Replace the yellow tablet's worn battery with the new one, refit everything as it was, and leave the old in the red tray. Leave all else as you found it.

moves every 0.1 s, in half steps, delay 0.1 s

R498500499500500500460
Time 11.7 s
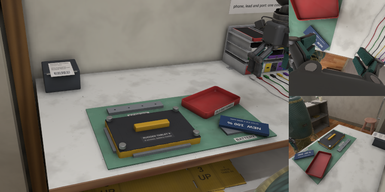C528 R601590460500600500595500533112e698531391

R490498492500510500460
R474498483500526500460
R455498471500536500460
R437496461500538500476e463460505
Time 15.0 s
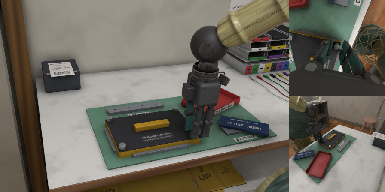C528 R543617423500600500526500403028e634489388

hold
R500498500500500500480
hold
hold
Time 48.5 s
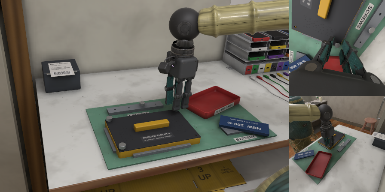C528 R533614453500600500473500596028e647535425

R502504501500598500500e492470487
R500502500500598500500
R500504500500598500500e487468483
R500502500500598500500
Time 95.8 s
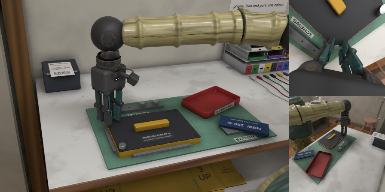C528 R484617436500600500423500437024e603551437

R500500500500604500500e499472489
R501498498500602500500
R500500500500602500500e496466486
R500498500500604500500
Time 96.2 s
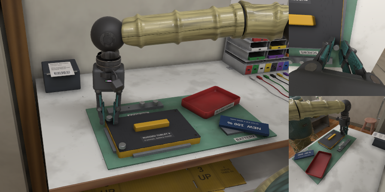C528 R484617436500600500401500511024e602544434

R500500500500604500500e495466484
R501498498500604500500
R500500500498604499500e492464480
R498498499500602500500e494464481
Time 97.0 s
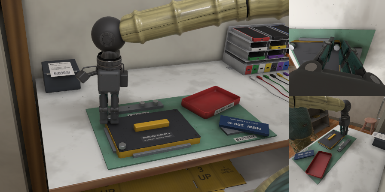C528 R484617436500600500514500599024e598526424

R500498500500608500500
R501500498498608499500e478456465
R501500498498608499500e476458463
R500500500500610500500e471454459
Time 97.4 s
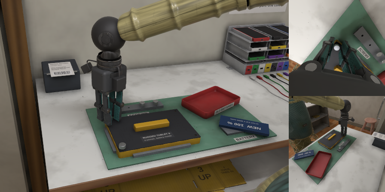C528 R484617436500600500583501556024e594516416

R500498500501610498500
R500498500501608498500e465454451
R500498500500608500500
R500500500500608500500e463458446
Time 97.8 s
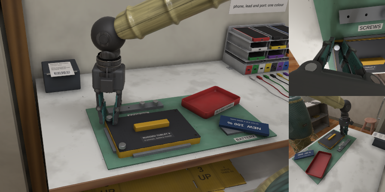C528 R484617436500600500597500475024e586505405

R498498499500608500500
R500500500500608500500e454462441
R500498500501588498483
R500498500500544500500
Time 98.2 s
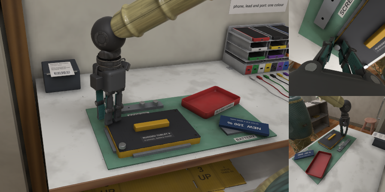C528 R484617436500600500548500412024e576497393

R500500500500490500500e510504509
R500500500500436500500e533522542
R500500500500402500500
R500500500500390500500e547542562
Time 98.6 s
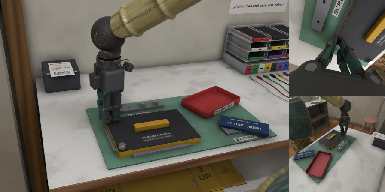C528 R484617436500600500565500424013e581501399

R500500500499390502500
R500500500499392502500e544548558
R498500499499390502500
R498500499499390502500e536550552
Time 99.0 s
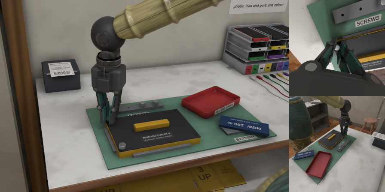C528 R484617436500600500600500498013e590511411

R498500499499392502500
R498500499497392501500e529552545
R498500499500390500500e526554544
R498500499499390502500
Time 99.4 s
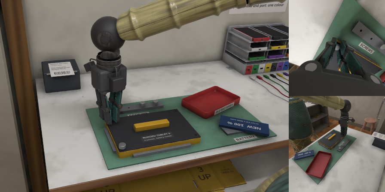C528 R484617436500600500568500573013e596522421

R498500499499392502500e521550534
R498500499499392502500
R498500499499392502500e515548530
R498500499500394500500
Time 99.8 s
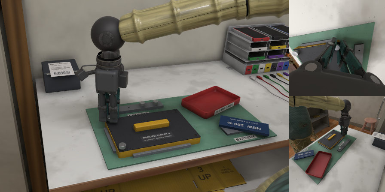C528 R484617436500600500491500600013e600532428

R498500499500396500500e511544525
R498500499499396502500
R498500499499396502500e508540520
R498500499500396500500
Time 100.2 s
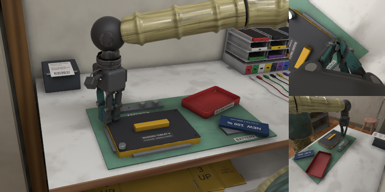C528 R484617436500600500422500563013e602541433

R498500499500396500500e505538516
R498500499500396500500
R498498499499396502500e504534514
R498498499499398502500e506536515
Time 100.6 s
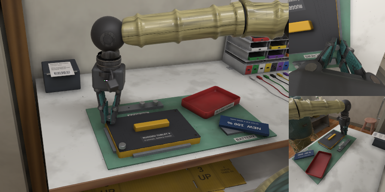C528 R484617436500600500401500488013e603548436

R498498499500398500500e502534513
R499498497500396500500
R499498497499398502500e501528509
R499498497499432502500
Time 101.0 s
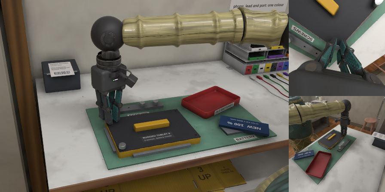C528 R484617436500600500439500421013e603555438

R498498499500474500500
hold
hold
R498498499500500500511
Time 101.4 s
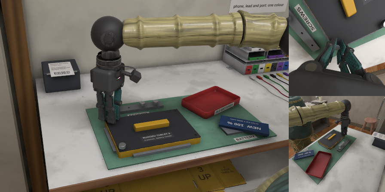C528 R484617436500600500457500410013e603556438

R498498499500508500500
R499500497500546500500e501492498
R501502498500584500500
R500500500500600500500e501474492
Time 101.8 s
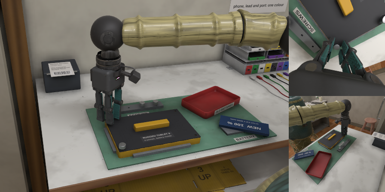C528 R484617436500600500437500423024e603553438

R500498500500604500500
R500500500500604500500e499472489
R501498498500604500500
R500500500500604500500e498468487
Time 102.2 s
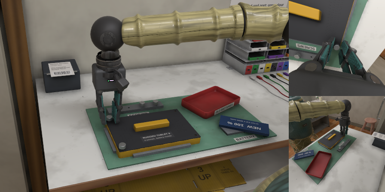C528 R484617436500600500400500491024e603546435

R500498500500604500500
R500500500500602500500e497466484
R501498498500602500500
R500500500500604500500e493466483
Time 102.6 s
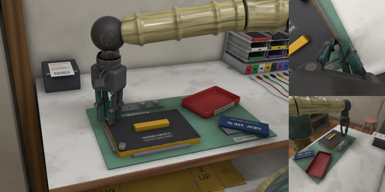C528 R484617436500600500424500565024e602538431

R498498499500604500500
R500500500498604499500e490462478
R500498500500606500500e490462478
R500500500500608500500
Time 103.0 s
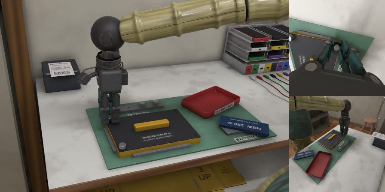C528 R484617436500600500494500600024e599530427

R501500498500608500500e485454470
R501498498500608500500
R500498500500608500500e479454466
R498498499500608500500
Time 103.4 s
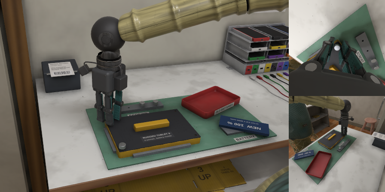C528 R484617436500600500570500572024e595519419

R500500500500610500500e475454460
R500500500500610500500
R500500500500608500500e469456454
R500498500500608500500
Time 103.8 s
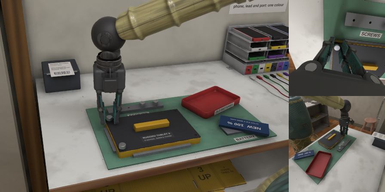C528 R484617436500600500600500496024e589509410

R500498500498608499500e462456448
R500498500500608500500e459460445
R500500500501608498500
R500500500500588500483e462470450
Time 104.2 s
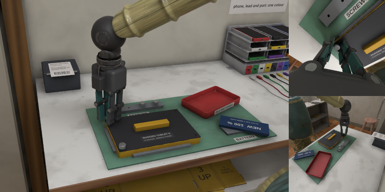C528 R484617436500600500564500423024e580500397

R500498500500544500500
R502500501500490500500
R500500500500436500500e529522539
R500500500500400500500
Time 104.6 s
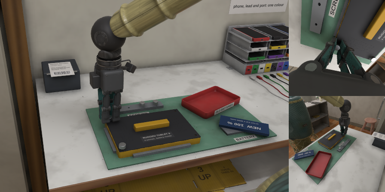C528 R484617436500600500549500413013e580500397

R500500500500390500500e547544562
R498500499499390502500
R500500500499390502500e542548558
R498500499499390502500
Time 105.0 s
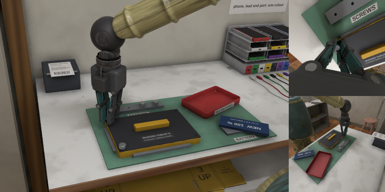C528 R484617436500600500597500477013e589509410

R498500499499390502500e534552551
R498500499499390502500
R498500499499390502500e528554545
R498500499500392500500
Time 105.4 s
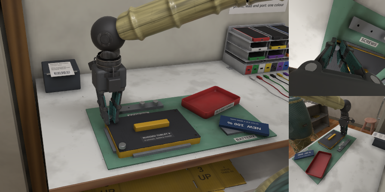C528 R484617436500600500582500558013e596520419

R498498499499392502500e521552538
R498498499497390501500
R498498499497390501500e517550533
R498498499499392502500e515548530
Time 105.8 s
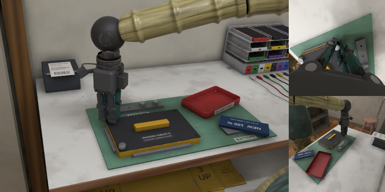C528 R484617436500600500512500599013e599530427

R498498499499394502500e515544526
R498498499499396502500e512542523
R498498499499396502500e510542522
R498498499499396502500
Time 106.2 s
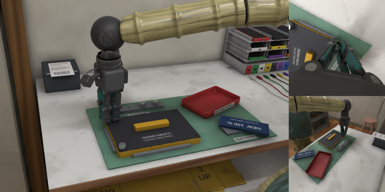C528 R484617436500600500436500577013e602540432

R498498499499398502500e507538517
R498498499499396502500
R498498499499396502500e505538516
R499498497499396502500
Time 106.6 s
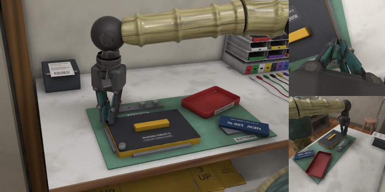C528 R484617436500600500400500508013e603547435

R498498499499396502500e505532512
R498498499499396502500e505534512
R498498499499396502500e503534511
R499498497499400502500e503532511
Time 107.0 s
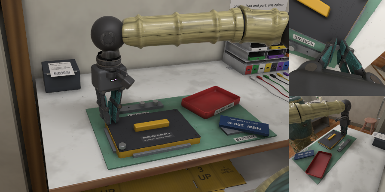C528 R484617437500600500425500434013e603554438

R498498499499434502500
R498498499500474500500
hold
hold
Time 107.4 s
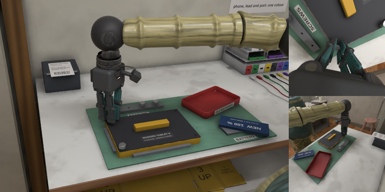C528 R484617437500600500457500410013e603556439

R499498497499500502511
R499498497500508500500
R498498499500546500500e499488496
R498500499500586500500e500482494
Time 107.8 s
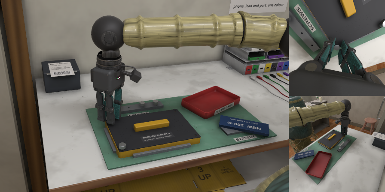C528 R484617436500600500451500413024e603555438

R500502500500602500500
R501500498500602500500e499470489
R501498498500602500500
R500500500500604500500e497470489
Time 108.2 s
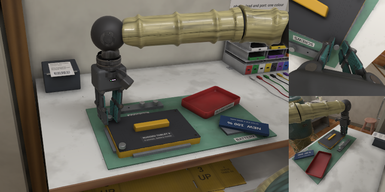C528 R483617436500600500404500471024e603549436

R500498500500604500500
R500500500498604499500e496468486
R500498500500604500500e496470486
R500500500500604500500
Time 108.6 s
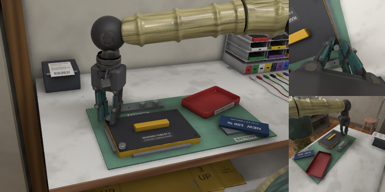C528 R484617436500600500413500549024e602542433

R500500500500602500500e493462483
R501498498500602500500
R500500500500604500500e490462478
R500498500498606499500
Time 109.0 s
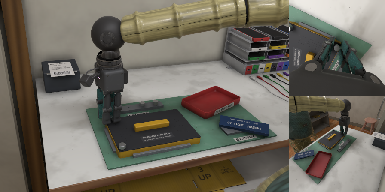C528 R484617436500600500474500596024e600533428

R500498500498608499500e487460475
R500498500500610500500e485458474
R500500500501608498500
R500500500501608498500e479452466
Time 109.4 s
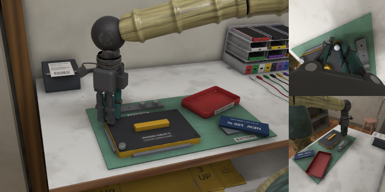C528 R484617436500600500554500584024e597523422

R499500497500608500500
R500500500500608500500e479454462
R500498500500608500500
R500498500500610500500e471454455
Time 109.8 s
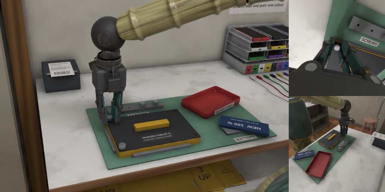C528 R484617436500600500599500517024e591512413

R500498500500610500500
R500500500500608500500e464456448
R500498500500608500500
R500500500501608498500e458460442
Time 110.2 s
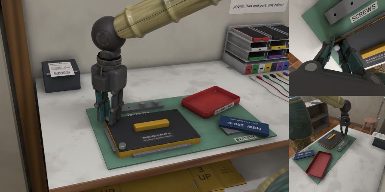C528 R483617436500600500578500438024e583502401

R500498500501586498483
R500500500500544500500
R500500500500492500500
R500500500500436500500e529524539
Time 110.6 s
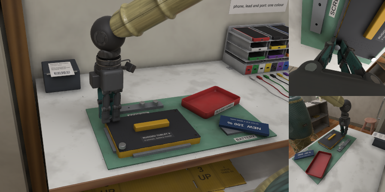C528 R484617436500600500540500408013e579499396

R500500500500400500500
R500500500499390502500e547544562
R500500500499390502500
R498500499499392502500e540550557
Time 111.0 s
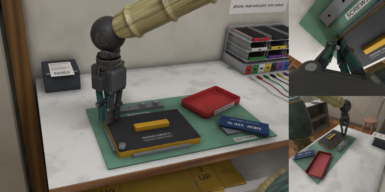C528 R484617436500600500591500458013e588507408

R498500499499392502500
R498500499497390501500e532554550
R498498499500390500500e531554548
R498498499499392502500
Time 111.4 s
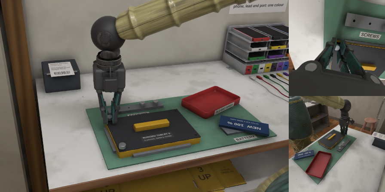C528 R484617436500600500592500540013e595518418

R498498499499392502500e524550537
R498498499500390500500
R498498499500392500500e517548533
R498498499499394502500
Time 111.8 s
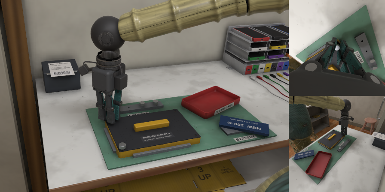C528 R484617436500600500532500595013e599529426

R498498499499396502500e515544526
R498498499500396500500
R498498499500396500500e510542522
R498498499499396502500
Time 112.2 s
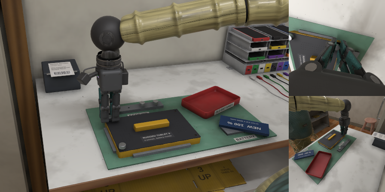C528 R484617436500600500454500589013e601538431

R498498499499396502500e508540520
R498498499500398500500
R498498499499398502500e505536516
R499498497499396502500e507540517
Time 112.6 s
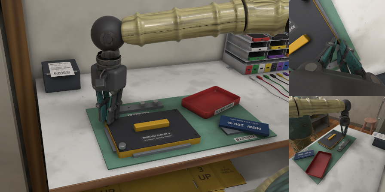C528 R484617436500600500405500530013e603546435

R499500497500396500500
R498500499500396500500e501532511
R498500499500396500500
R498500499499396502500e503532511
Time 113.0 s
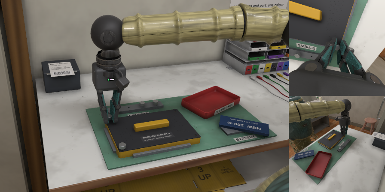C528 R484616436500600500412500452013e603553437

R499500497500398500500
R499498497500428500500e500520506
R499494497500470500500
R500492500
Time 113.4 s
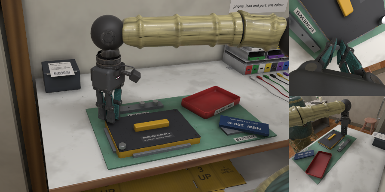C528 R484616436500600500456500410013e603557439

R500492500
hold
R500498500
hold
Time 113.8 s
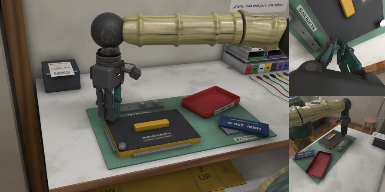C528 R484615436500600500457500410013e603556439

hold
R501488511500516500500
R502478526500534500500
R504480547500538500500e505492497
R506490567500538500500e504502501
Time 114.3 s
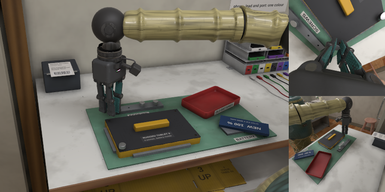C528 R484611442500600500440500420013e604554438

R506502571500538500500e504504501
R504506558502534501500e500502500
R503510537502524501500
R502512520502514501500
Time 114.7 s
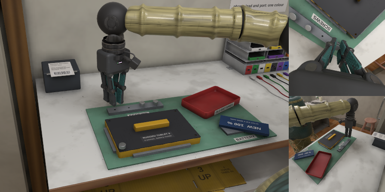C528 R485613455500600499422499437013e604555438

R500510506
R499502502500502500500
hold
hold
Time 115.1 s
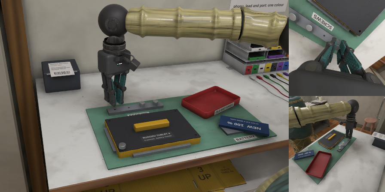C528 R485614456500600500420499440013e604555438

hold
R501512503
R503524505
R503526503
R500520500
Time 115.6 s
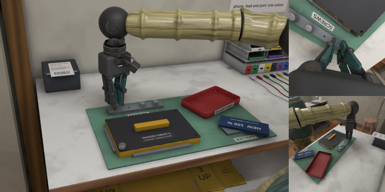C528 R486617457500600500420500440013e605557439

R498514499e499512504
R500512500e499510504
R500508500e499506502
hold
